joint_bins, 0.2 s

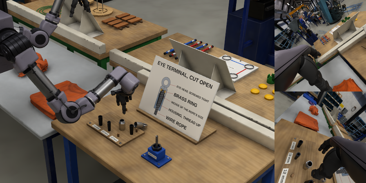R joints 14 32 95 64 -88 -55, 491 -357 151, 0 0 -100, 46 89 0, 65, tips 15 7 124, 24 87 126, 5 87 125, -11 40 66, -27 38 59. L joints 59 -22 89 -22 -111 0, 622 128 487, 0 0 -100, -100 0 0, 96, tips 15 12 123, 26 -105 124, 5 -106 125, -16 -106 122, -40 -102 103. Torso joints 634. Base. Camera -727 -1754 1338, 59 63 -51, 73 -69 0

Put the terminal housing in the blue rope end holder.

128 120 116 120 134 118 155 128 128 128 128 127 128 128 127 128 128 128 128 128 128 128 128 128 128 128 128 128 255 128 128 128 128 128 128 128 128 128 128 128 128 128 128 128 128 128 128 128
